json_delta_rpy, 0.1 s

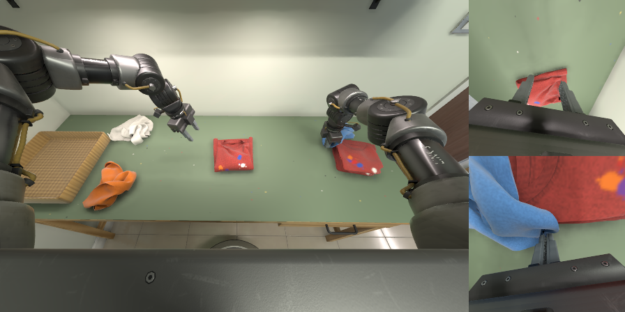R 639 -478 800, 0 -22 -97, -100 4 -1, 3. L 599 180 927, 9 -25 -97, 93 -33 17, 50. Base. Head 0 54. Camera 122 1 1423, 58 0 -81, 0 -100 0

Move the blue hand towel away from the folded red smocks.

{"right": {"position": {"x": 4.5, "y": 0.7, "z": 10.6}, "rotation": {"roll": 0.6, "pitch": -1.5, "yaw": 0.0}, "grip": 0.03}}
